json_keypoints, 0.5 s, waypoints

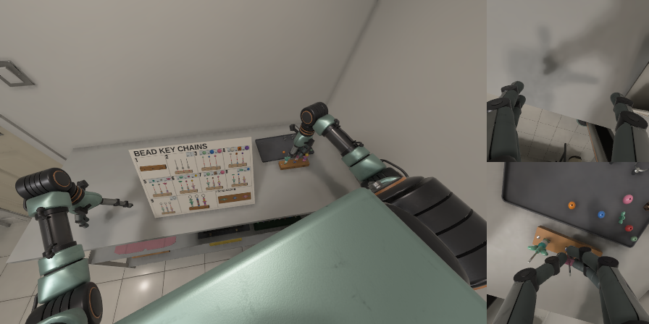R 436 -469 879, 0 0 -100, 15 -99 0, 2, tips 0 -10 146, 12 6 146, -12 13 148. L 522 340 876, 0 0 -100, 0 -100 0, 126, tips 0 75 145, 12 -74 147, -12 -74 147. Base. Camera 119 -33 1486, 52 -26 -81, -44 -90 0
{"right": {"points": [436.3, -469.7, 999.4, 434.3, -458.3, 879.5, 437.8, -480.3, 879.4], "thumb": [0.0, -9.6, 145.9], "index": [11.5, 6.1, 146.2], "middle": [-11.5, 13.3, 147.6]}, "left": {"points": [522.2, 339.6, 996.0, 522.0, 266.7, 875.9, 522.0, 412.8, 876.1], "thumb": [0.0, 75.1, 145.4], "index": [11.5, -74.1, 146.5], "middle": [-11.5, -74.1, 146.5]}, "base": [0.0, 0.0, 0.000]}

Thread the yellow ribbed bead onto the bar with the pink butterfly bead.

{"right": {"points": [435.7, -469.3, 999.3, 433.0, -453.2, 879.4, 437.9, -484.5, 879.3], "thumb": [0.0, -14.9, 146.2], "index": [11.5, 11.8, 146.1], "middle": [-11.5, 18.5, 147.8]}, "left": {"points": [521.8, 339.2, 996.3, 521.7, 266.3, 876.3, 521.7, 412.4, 876.4]}, "base": [0.3, 0.4, 0.000]}
